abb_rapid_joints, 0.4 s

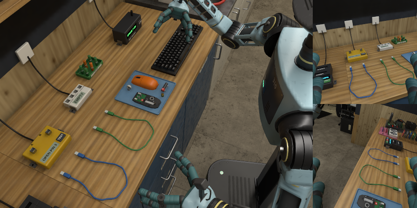R joints 27 40 14 99 115 -102 28, 446 -250 307, 10 95 -29, 97 -3 23, 112, tips 19 -65 131, 19 65 131, -19 65 131, -19 -65 131. L joints -4 23 53 139 -91 83 -120, 407 334 318, 84 -51 -18, -53 -84 -9, 112, tips 19 66 131, 19 -66 131, -19 -66 131, -19 66 131. Torso joints 681. Base. Camera 361 608 960, 12 -61 -78, -99 -14 -4
T_ROB_R: MoveAbsJ [27.3,40.0,13.8,99.3,115.2,-101.5,28.1], vmax, fine, tool0;
T_ROB_R: g_MoveTo 111.7;
T_ROB_R: Set_thumb [18.6,-65.5,131.2];
T_ROB_R: Set_index [18.6,65.4,131.2];
T_ROB_R: Set_middle [-18.6,65.4,131.2];
T_ROB_R: Set_ring [-18.6,-65.4,131.2];
T_ROB_L: MoveAbsJ [-3.9,22.6,53.5,138.6,-90.5,82.8,-119.8], vmax, fine, tool0;
T_ROB_L: g_MoveTo 111.7;
T_ROB_L: Set_thumb [18.6,66.1,131.0];
T_ROB_L: Set_index [18.6,-66.1,131.0];
T_ROB_L: Set_middle [-18.6,-66.1,131.0];
T_ROB_L: Set_ring [-18.6,66.2,131.0];
Set_torso [681.3];
Set_base [0.0,0.0,0.0];

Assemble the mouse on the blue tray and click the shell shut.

T_ROB_R: MoveAbsJ [30.8,41.1,2.8,91.8,108.3,-96.2,23.0], vmax, fine, tool0;
T_ROB_R: g_MoveTo 80.9;
T_ROB_R: Set_thumb [18.6,-45.4,130.5];
T_ROB_R: Set_index [18.6,47.3,130.7];
T_ROB_R: Set_middle [-18.6,47.3,130.7];
T_ROB_R: Set_ring [-18.6,-47.3,130.7];
T_ROB_L: MoveAbsJ [-4.0,22.5,53.4,138.6,-90.6,82.7,-119.9], vmax, fine, tool0;
Set_torso [682.2];
Set_base [0.1,0.1,0.0];
